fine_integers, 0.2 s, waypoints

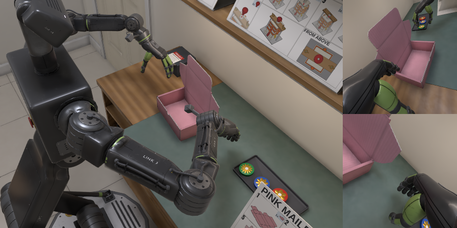R 501 -231 897, 0 1 -100, 97 24 0, 55, tips 15 11 124, 22 81 125, 4 82 125, -13 83 121, -27 85 109. L 457 177 953, -18 -17 -97, -69 72 0, 96, tips 15 11 123, 21 -104 124, 4 -105 126, -13 -106 122, -28 -104 103. Base. Camera -70 -857 1893, 35 60 -72, 86 -51 -1
50079,-23140,89687,-19287,-24731,-89,5549,1481,1135,12405,2154,8146,12531,433,8221,12503,-1272,8256,12144,-2742,8454,10932,45719,17650,95335,10767,-26953,1355,9600,1531,1133,12299,2075,-10429,12433,397,-10457,12560,-1276,-10563,12186,-2792,-10351,10273,0,0,0

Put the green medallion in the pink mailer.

52009,-27012,88830,-22800,-21559,14,5452,1483,1048,12401,2145,8189,12504,437,8227,12498,-1269,8262,12140,-2753,8456,10933,45723,17704,95338,10741,-26918,1330,9600,1527,1141,12296,2075,-10588,12421,400,-10461,12555,-1280,-10567,12182,-2808,-10435,10255,46,8,-3
